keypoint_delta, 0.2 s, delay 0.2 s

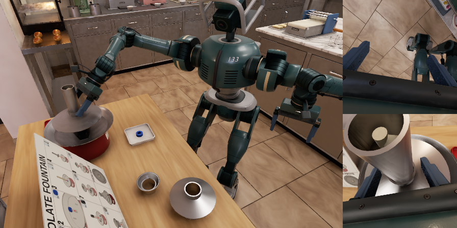R -387 464 695, -57 65 -51, -67 0 74, 76. L 416 517 592, 0 100 0, -83 0 56, 110. Base. Camera 668, -1 58 81, 100 2 0

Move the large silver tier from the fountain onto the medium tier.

R500501500491499510507499492 L500500500
